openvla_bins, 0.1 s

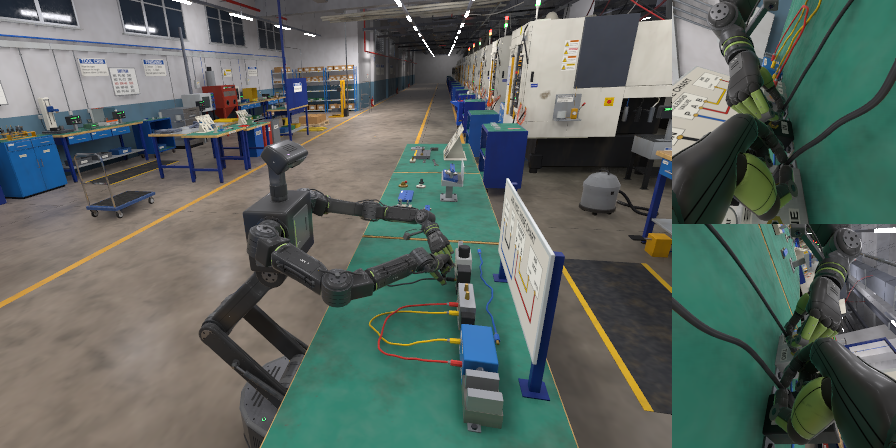R 399 200 1388, 61 71 35, 21 -57 79, 0, tips 20 35 106, 20 52 107, 6 43 69, -10 40 61, -21 40 55. L 425 164 1477, 51 86 -3, 26 -12 96, 0, tips 19 -34 107, 19 -54 108, 6 -43 68, -10 -41 60, -21 -40 55. Base. Camera 743, -5 -93 -36

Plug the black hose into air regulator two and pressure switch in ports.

130 128 126 128 128 128 0 128 128 128 128 128 128 128 128 128 128 128 128 128 128 128 131 127 128 128 128 128 0 128 128 128 128 128 128 128 128 127 129 127 127 128 128 128 128 128 128
